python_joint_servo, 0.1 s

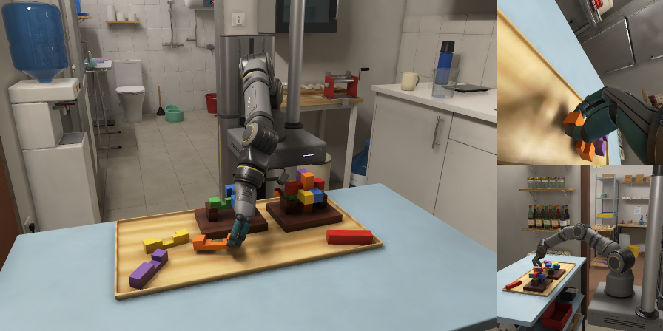R joints 29 59 14 60 -50 30 25, 635 -281 858, -11 -30 -95, 94 -35 0, 19, tips 13 22 105, 18 53 105, 4 53 106. Torso joints 525. Base. Camera 1279 -461 1274, -89 29 -35, 31 95 0
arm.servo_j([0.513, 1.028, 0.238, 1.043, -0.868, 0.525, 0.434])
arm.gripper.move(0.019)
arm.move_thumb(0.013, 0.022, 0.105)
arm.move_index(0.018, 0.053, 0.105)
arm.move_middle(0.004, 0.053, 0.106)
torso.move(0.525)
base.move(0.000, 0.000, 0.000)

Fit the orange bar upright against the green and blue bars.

arm.servo_j([0.630, 0.930, 0.351, 1.070, -0.692, 0.605, 0.467])
arm.gripper.move(0.004)
arm.move_thumb(0.014, 0.035, 0.101)
arm.move_index(0.017, 0.045, 0.103)
arm.move_middle(0.004, 0.046, 0.104)
